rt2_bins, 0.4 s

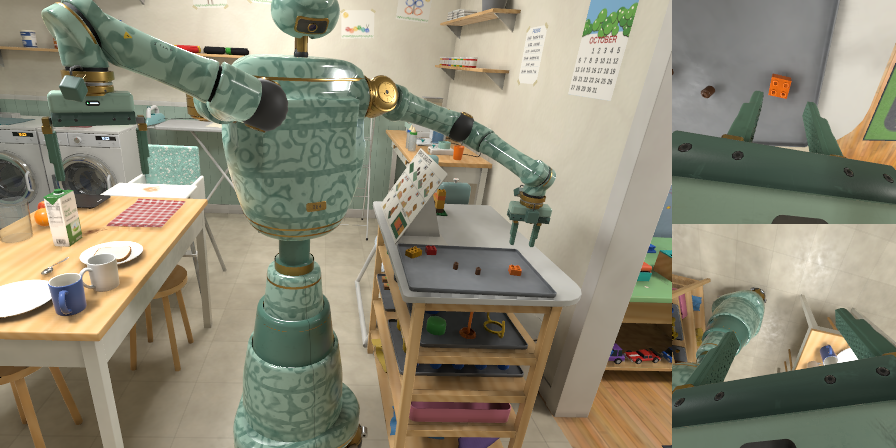R 336 -485 422, 0 0 -100, 0 -100 0, 110. L 356 602 109, -1 1 -100, 63 78 0, 46. Base. Camera 1094 -478 610, -81 46 -37, 48 88 5

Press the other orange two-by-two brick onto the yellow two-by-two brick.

0 128 128 128 128 128 128 0 129 126 119 128 128 128 148 128 128 128
